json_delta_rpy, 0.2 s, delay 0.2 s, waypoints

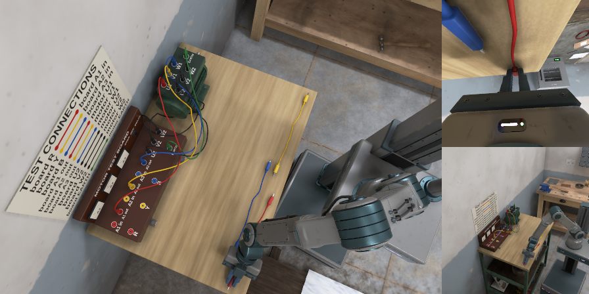R 518 -301 16, 70 4 -71, -7 100 -1, 12. Base. Camera 440 -411 1171, -25 -12 -96, -49 87 2

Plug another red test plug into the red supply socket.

{"arm": {"position": {"x": 1.4, "y": -2.1, "z": 34.7}, "rotation": {"roll": 0.0, "pitch": 0.7, "yaw": -0.1}, "grip": 0.05}, "base": {"forward": 0.2, "left": -0.1, "turn_left": 0.0}}
